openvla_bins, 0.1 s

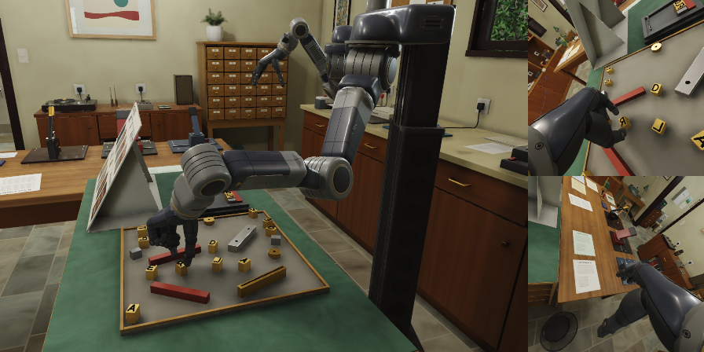R 17 -370 1518, -2 95 32, -96 -11 27, 96, tips 15 -12 123, 21 106 124, 4 106 125, -13 107 122, -28 104 102. L -167 158 759, -2 95 32, 71 24 -66, 17, tips 15 -24 124, 15 -69 125, 6 -44 74, -10 -40 66, -21 -39 60. Base. Camera 446, 2 -95 -32

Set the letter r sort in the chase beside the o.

128 128 128 128 128 128 255 128 128 128 128 128 128 128 128 128 128 128 128 128 128 128 128 132 130 128 128 128 46 128 128 128 128 128 128 128 128 128 128 128 128 128 128 128 128 128 128
